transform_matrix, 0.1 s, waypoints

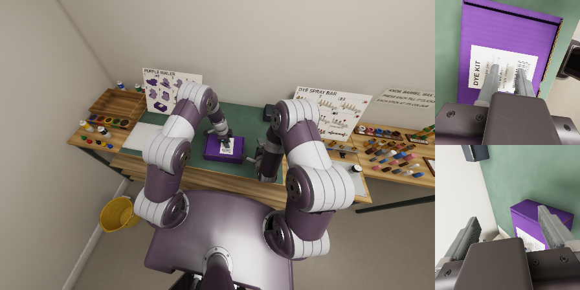R 434 -121 1017, 83 6 -56, -56 -4 -83, 94. L 475 44 959, 1 -28 -96, -100 -7 1, 28. Base. Camera 12 13 1685, 52 10 -85, 19 -98 0
right matrix: 0.073 -0.558 0.827 0.434 -0.997 -0.037 0.063 -0.121 -0.005 -0.829 -0.559 1.017; gripper: 0.094
left matrix: 0.065 -0.998 0.012 0.475 -0.959 -0.066 -0.275 0.044 0.276 0.006 -0.961 0.959; gripper: 0.028
base: 0.000 0.000 0.000

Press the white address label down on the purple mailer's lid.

right matrix: 0.069 -0.539 0.840 0.439 -0.998 -0.037 0.058 -0.146 0.000 -0.842 -0.540 1.028
left matrix: 0.063 -0.998 0.017 0.461 -0.960 -0.065 -0.273 0.042 0.273 0.001 -0.962 0.954
